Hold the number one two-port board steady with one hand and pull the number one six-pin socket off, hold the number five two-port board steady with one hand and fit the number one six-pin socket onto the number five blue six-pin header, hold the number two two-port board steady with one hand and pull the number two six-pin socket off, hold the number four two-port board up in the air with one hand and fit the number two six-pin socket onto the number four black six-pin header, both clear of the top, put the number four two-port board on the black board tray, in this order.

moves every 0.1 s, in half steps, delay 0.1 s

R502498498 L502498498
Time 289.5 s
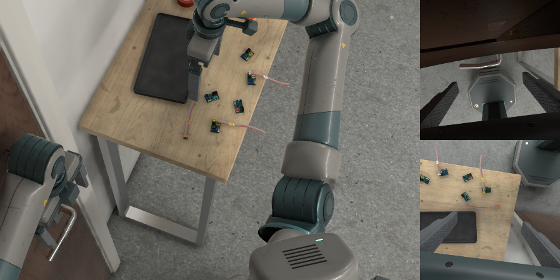C565 R513764411500600500465500406128e585735432 L442764324500600500535500593128e424730248

R501498496
R501498494
R500500490498502500500
R499502486494506501500
R496506480490508502500
R494508475488510501500
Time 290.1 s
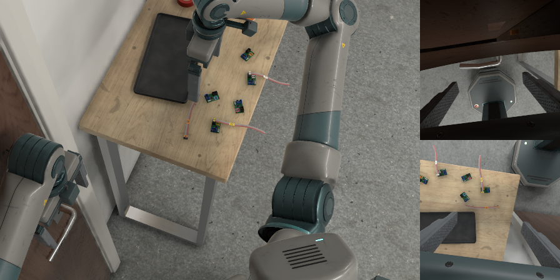C565 R513764410500600499464499407128e584735432 L442764324500600500535500593128e424730248

R493508469484512502500
R492510463482516502500
R490510457478518501500
R489510451475522499500
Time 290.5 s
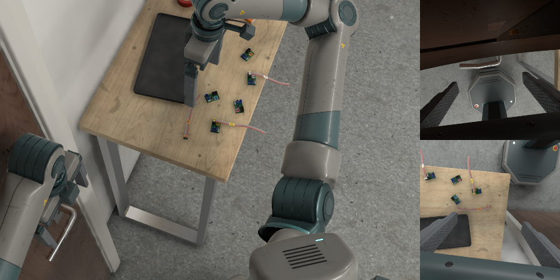C565 R511766406499600492459492409128e585737433 L442764324500600500535500593128e424730248

R488510445471524498500
R486508440469528499500
R487506435465530498500
R486500431462532494500
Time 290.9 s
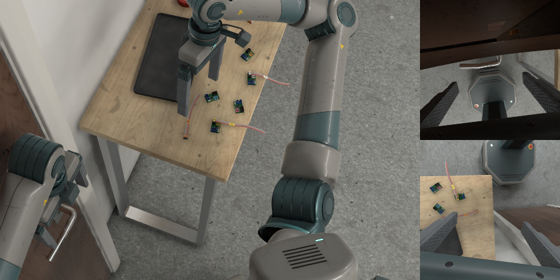C565 R509768398497597476446479418128e585739433 L442764324500600500536500593128e424730248

R486496427459536491500
R485492423454540488500
R484486422451542484500
R482478422448544479500
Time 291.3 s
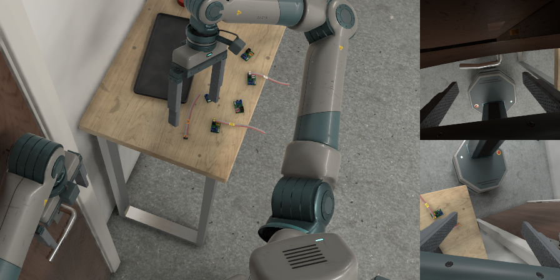C565 R507768388495591459433467434128e586742433 L442764324500600500535500593128e424730248

R480470422445546476500
R478462423442550470500
R475454428439552465500
R472446432435552459500
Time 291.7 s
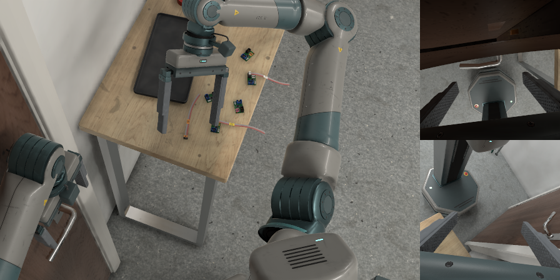C565 R503764374491574434413461469128e587745434 L442764324500600500535500593128e424730248

R468438442432552454500
R464432451429552448500
R461426464425552441500
R455422475420550436500
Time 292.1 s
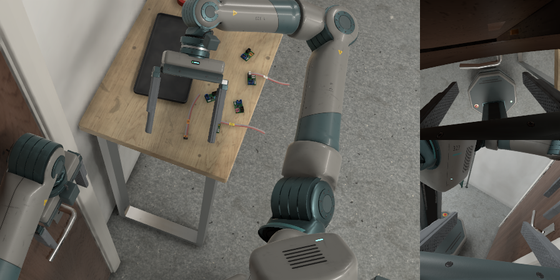C565 R498755364484549414402481508128e589749434 L442764324500600500535500593128e424730248

R451420491417548431500
R444420507414546427500
R438422524411542422500
R434428544407540416500
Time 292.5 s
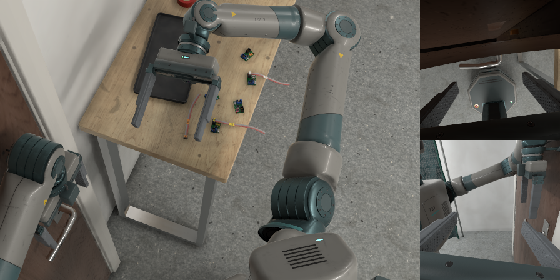C565 R491745362473520406407521531128e592754433 L442764324500600500535500593128e424730248

R430438561402536413500
R427448578398534412500
R428462590394530411500
R432474599392524412500
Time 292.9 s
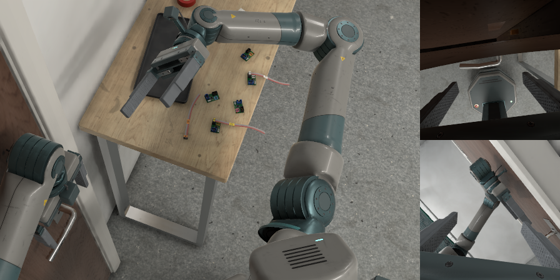C565 R479732371451486414443580519128e595758433 L442764324500600500535500593128e424730248

R439482604388518415500
R448488604387512419500
R457490600385506426500
R468490593384500432500
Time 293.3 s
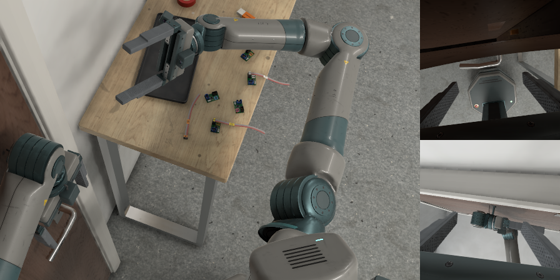C565 R468729388430468436488593466128e599762431 L442764324500600500535500593128e424730248

R476488585383496436500
R483488578382492441500
R487494571381488445500
R490500566380486449500
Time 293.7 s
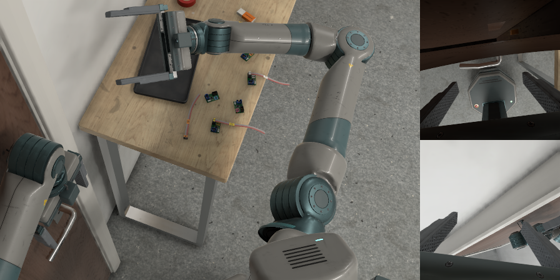C565 R463728403417462459518551416128e603764430 L442764324500600500535500593128e424730248

R493510561378484452500
R495520559379484454500
R497530552379484456500
R495542552381488455500
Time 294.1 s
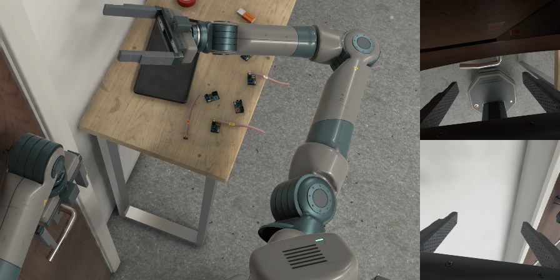C565 R461729414409465477531479407128e607764428 L442764324500600500535500593128e424730248

R496558556383492453500
R498578564386500448500
R503598569393508444500
R512610571403516442500
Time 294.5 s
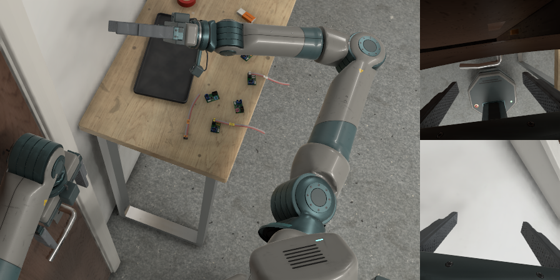C565 R460738423402480491521420444128e610764427 L442764324500600500535500593128e424730248

R524614570415522441500
R535614566421526442500
R547610555426528443500
R558608546428530447500
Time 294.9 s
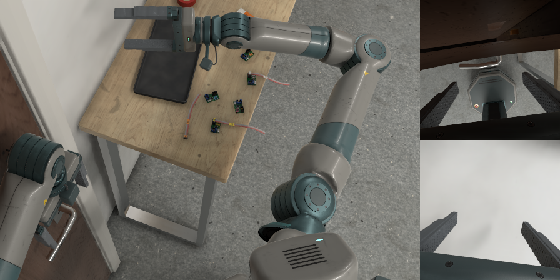C565 R463756435401512504488401493128e613765425 L442764324500600500535500593128e424730248

R569604540433532448500
R578600538439534448500
R586596534443536449500
R591590533450538450500
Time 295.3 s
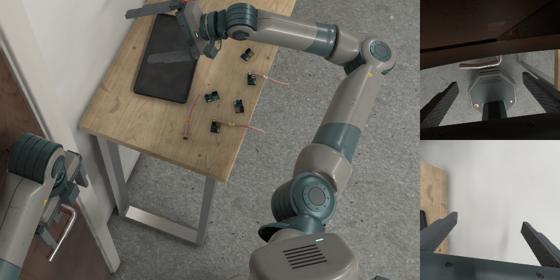C565 R473774443410543509462414535128e616764424 L442764324500600500535500593128e424730248

R597584531454540453500
R603578530461540454500
R607570529463540455500
R610562524467540454500
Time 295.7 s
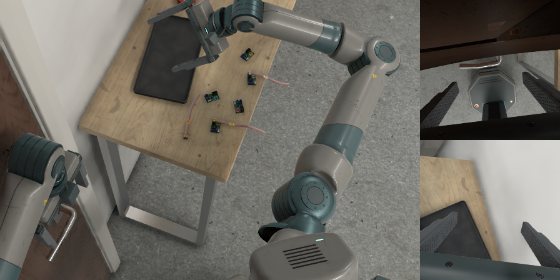C565 R488789449428568512453440565128e618763423 L442764324500600500535500593128e424730248

R609554520469540456500
R608546516472540459500
R605538511475538461500
R602530508478536464500
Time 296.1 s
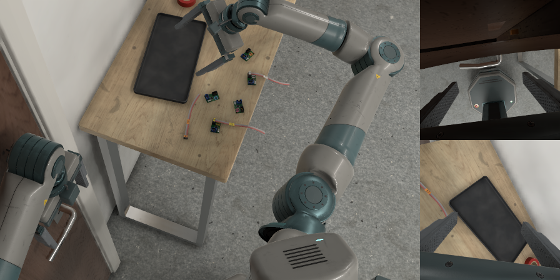C565 R506799453449585511459464584128e619762422 L442764324500600500535500593128e424730248

R599524504480534466500
R595518501482534467500
R590514498485532469500
R581508496487530470500
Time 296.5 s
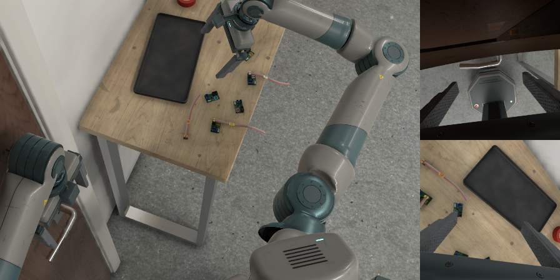C565 R522804454469595508472483594128e621760421 L442764324500600500535500593128e424730248

R575504495488526472500
R569500495490524476500
R562500494491522477500
R556498493491520479500
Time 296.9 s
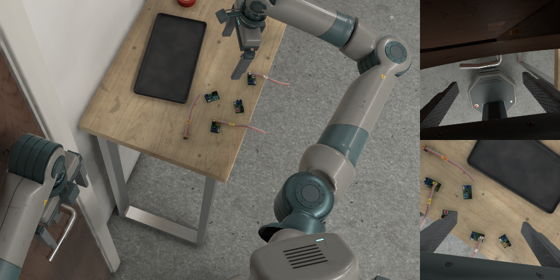C565 R535805454485599505485493599128e622759420 L442764324500600500535500593128e424730248

R548496493494516483500
R542496495495514485500
R534496494497512488500
R528496496496508491500
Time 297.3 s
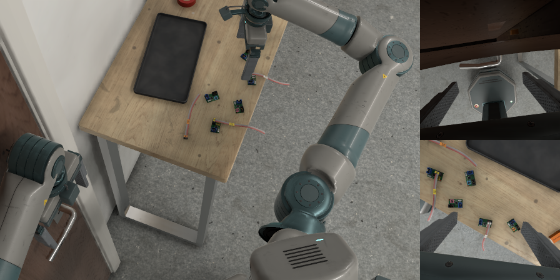C565 R543805453495600502495498600128e623758420 L442764324500600500535500593128e424730248

R520496496499506494500
hold
R505496497500502498500
hold
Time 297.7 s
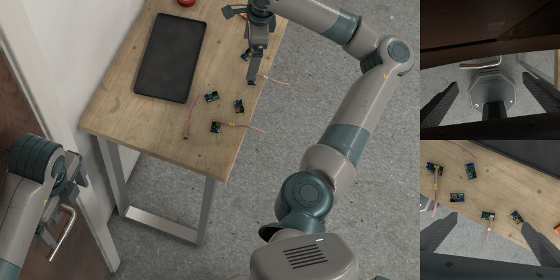C565 R547805453499600500499500600128e623757420 L442764324500600500535500593128e424730248

hold
hold
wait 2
R501496496
R503496493
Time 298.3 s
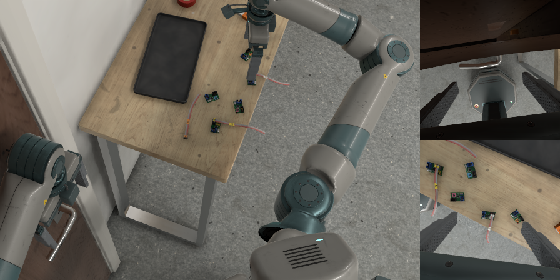C565 R547805453500600500499500600128e623757420 L442764324500600500535500593128e424730248

hold
hold
R502496498
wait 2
R502524498500500500460 L517510523511512502500e504488501
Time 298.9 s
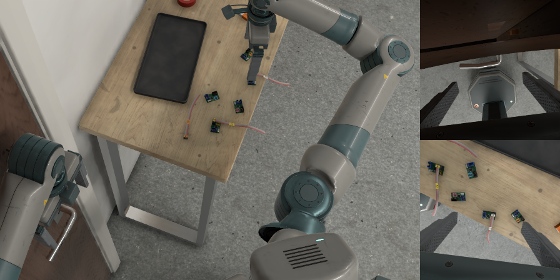C565 R547804453500600500499500600128e623757420 L442764324500600500535500593128e424730248

R502554498500500500460 L534522552520524506460e508476500
R502584498500500500460 L552536585531538509460e512470506
R502596498500500500465 L565544604538546512460e508492519
R502590498 L570548617542550515460e506518536
